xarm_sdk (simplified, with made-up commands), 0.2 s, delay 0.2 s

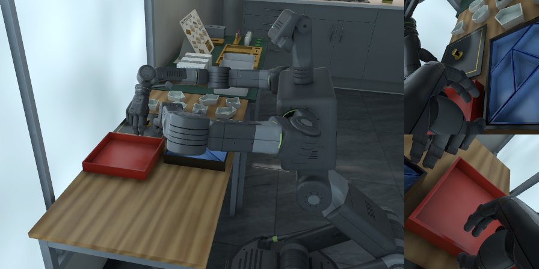R 636 -79 72, -1 9 -100, 0 100 9, 31, tips 15 24 125, 24 70 125, 6 70 125, -10 41 66, -21 39 60. L 500 5 92, 9 -14 -99, -41 90 -16, 31, tips 15 -24 124, 24 -70 125, 6 -70 125, -10 -41 66, -21 -40 59. Base. Camera 146 1173 797, 17 -86 -49, -98 -21 2
right.set_servo_cartesian([635.9, -79.3, 71.8, 174.9, -0.4, 179.9])
right.set_gripper_position(278)
right.move_thumb(14.6, 23.6, 124.7)
right.move_index(24.0, 70.0, 125.2)
right.move_middle(6.4, 70.0, 125.4)
right.move_ring(-9.8, 40.7, 66.4)
right.move_little(-21.5, 38.9, 59.9)
left.set_servo_cartesian([499.5, 5.2, 92.3, -170.8, 1.2, -155.3])
left.set_gripper_position(272)
left.move_thumb(14.8, -24.0, 124.2)
left.move_index(23.6, -69.8, 125.5)
left.move_middle(6.4, -69.7, 125.4)
left.move_ring(-9.7, -40.5, 66.0)
left.move_little(-21.1, -39.6, 59.1)
base.move(0.0, 0.0, 0.0)

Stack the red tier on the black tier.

right.set_servo_cartesian([638.0, -78.5, 70.7, 174.9, -0.2, 179.9])
right.set_gripper_position(276)
right.move_thumb(14.8, 23.5, 124.7)
right.move_index(24.0, 70.0, 125.9)
right.move_middle(6.4, 69.4, 125.3)
right.move_ring(-9.9, 40.8, 66.4)
right.move_little(-21.7, 38.9, 59.5)
left.set_servo_cartesian([568.0, 77.7, 85.9, -173.0, 0.7, -167.9])
left.move_thumb(14.7, -24.2, 124.2)
left.move_index(23.6, -69.9, 125.5)
left.move_middle(5.9, -69.5, 125.4)
left.move_ring(-9.7, -40.3, 65.3)
left.move_little(-21.7, -39.7, 59.0)
